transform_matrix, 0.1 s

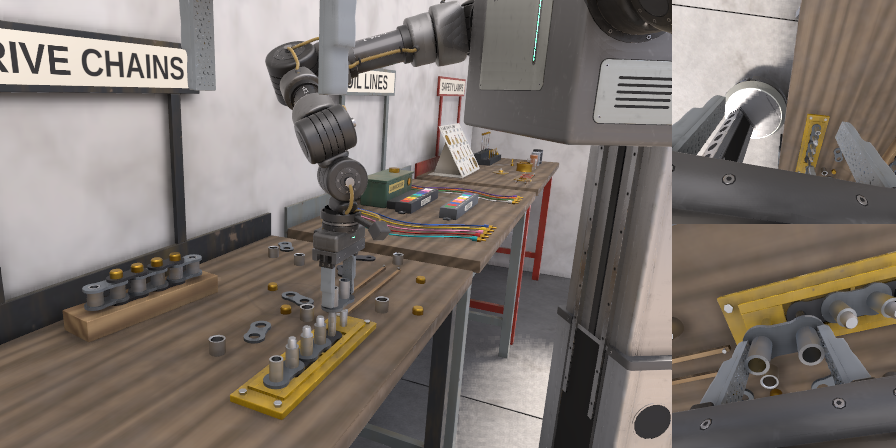R 362 -98 89, 0 0 -100, 56 83 0, 65. L 481 380 448, -1 0 -100, 77 -64 0, 110. Base. Camera 470 760 440, -11 -96 -25, -99 11 3
right matrix: -0.827 0.562 -0.002 0.362 0.562 0.827 0.000 -0.098 0.002 -0.001 -1.000 0.089; gripper: 0.065
left matrix: 0.643 0.765 -0.005 0.481 0.765 -0.643 -0.004 0.380 -0.006 -0.002 -1.000 0.448; gripper: 0.110
base: 0.000 0.000 0.000

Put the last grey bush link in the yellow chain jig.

right matrix: -0.827 0.562 0.000 0.362 0.562 0.827 0.001 -0.098 0.001 0.000 -1.000 0.084; gripper: 0.055
